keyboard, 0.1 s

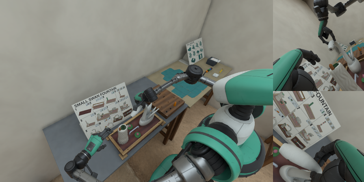R 61 661 584, 24 96 15, -65 5 76, 19, tips 16 29 124, 24 63 126, 6 61 124, -10 42 56, -21 40 52. L -141 729 381, 40 64 66, -33 77 -55, 83, tips 15 2 125, 24 -96 126, 7 -96 125, -10 -41 66, -22 -39 59. Base. Camera 889, 3 67 74, 100 -4 0

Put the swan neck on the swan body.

R> f1 x15 thumb 0 -3 1 index 0 2 1 little 0 -2 1
